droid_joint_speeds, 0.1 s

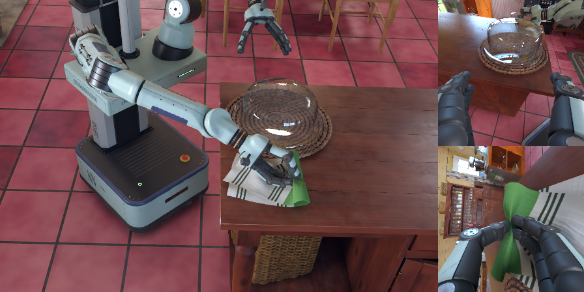R joints 18 62 43 70 58 -14 66, 964 -106 927, 86 35 -36, -29 -24 -93, 0, tips 0 -12 175, 15 10 177, -15 9 178. L joints 16 -11 -7 143 67 36 -40, 489 258 990, 71 -46 -53, -48 -87 11, 152, tips 0 92 177, 15 -91 178, -15 -91 178. Torso joints 382. Camera 1575 -1018 2022, -52 52 -68, 67 74 4

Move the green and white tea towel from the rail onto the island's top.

[-0.05, 0.15, 0.08, -0.18, -0.13, -0.03, 0.04, 1.00, 0.000, 0.000, 0.000, 0.000, 0.000, 0.000, 0.000, 0.000, 0.000, -0.01, 0.00, 0.01, 0.00, 0.02, -0.02, 0.00, 0.00, 0.000, 0.000, 0.000, 0.000, 0.000, 0.000, 0.000, 0.000, 0.000, 0.001]
